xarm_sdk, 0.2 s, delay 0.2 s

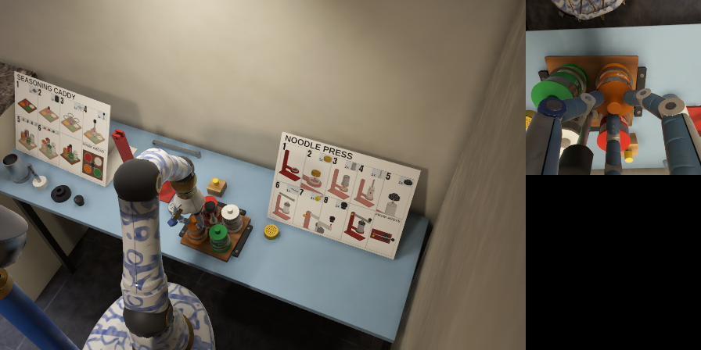R 441 4 865, 0 0 -100, 74 67 0, 28, tips 0 -22 146, 20 11 146, -18 10 146. Base. Camera -375 -389 2195, 60 12 -79, 14 -99 -5
arm.set_servo_cartesian([441.1, 4.0, 865.0, 179.8, 0.1, 132.3])
arm.set_gripper_position(166)
arm.move_thumb(0.0, -21.8, 145.9)
arm.move_index(19.7, 11.3, 146.1)
arm.move_middle(-18.3, 10.4, 145.9)
base.move(0.0, 0.0, 0.0)

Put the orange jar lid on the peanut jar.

arm.set_servo_cartesian([441.2, 4.1, 866.8, 179.8, 0.1, 132.3])
arm.set_gripper_position(189)
arm.move_thumb(0.0, -23.6, 146.9)
arm.move_index(20.9, 12.0, 146.1)
arm.move_middle(-20.5, 12.0, 146.9)
base.move(0.1, 0.1, 0.0)
